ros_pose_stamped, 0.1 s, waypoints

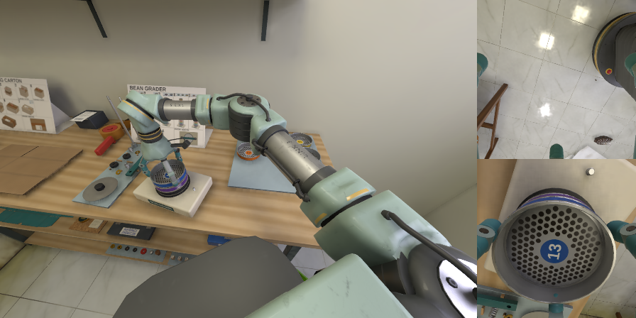R 558 48 121, 0 0 -100, -70 71 0, 113, tips 0 -68 148, 55 31 147, -55 31 147. L 281 519 214, 0 0 -100, 30 -95 0, 142, tips 0 82 147, 71 -41 147, -71 -41 147. Base. Head -23 43. Camera 101 -30 543, 67 -29 -68, -40 -92 0
right_pose: {position: {x: 0.5578, y: 0.0475, z: 0.1211}, orientation: {x: -0.379, y: 0.925, z: 0.000, w: 0.002}}
right_gripper: {position: 0.1133}
right_thumb: {thumb_x: 0.0000, thumb_y: -0.0682, thumb_z: 0.1476}
right_index: {index_x: 0.0550, index_y: 0.0305, index_z: 0.1469}
right_middle: {middle_x: -0.0548, middle_y: 0.0308, middle_z: 0.1471}
left_pose: {position: {x: 0.2812, y: 0.5187, z: 0.2137}, orientation: {x: -0.988, y: -0.152, z: 0.001, w: 0.002}}
left_gripper: {position: 0.1421}
left_thumb: {thumb_x: 0.0000, thumb_y: 0.0820, thumb_z: 0.1466}
left_index: {index_x: 0.0711, index_y: -0.0410, index_z: 0.1465}
left_middle: {middle_x: -0.0711, middle_y: -0.0410, middle_z: 0.1465}
base: {forward: 0.0000, left: 0.0000, turn_left: 0.000}
head: {pan: -0.409, tilt: 0.743}

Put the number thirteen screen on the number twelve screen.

right_pose: {position: {x: 0.5583, y: 0.0473, z: 0.1177}, orientation: {x: -0.379, y: 0.925, z: 0.000, w: 0.003}}
right_gripper: {position: 0.0999}
right_thumb: {thumb_x: 0.0000, thumb_y: -0.0673, thumb_z: 0.1480}
right_index: {index_x: 0.0535, index_y: 0.0295, index_z: 0.1474}
right_middle: {middle_x: -0.0533, middle_y: 0.0298, middle_z: 0.1476}
left_pose: {position: {x: 0.2813, y: 0.5188, z: 0.2136}, orientation: {x: -0.989, y: -0.145, z: 0.001, w: 0.001}}
base: {forward: 0.0004, left: 0.0001, turn_left: 0.000}
head: {pan: -0.400, tilt: 0.743}
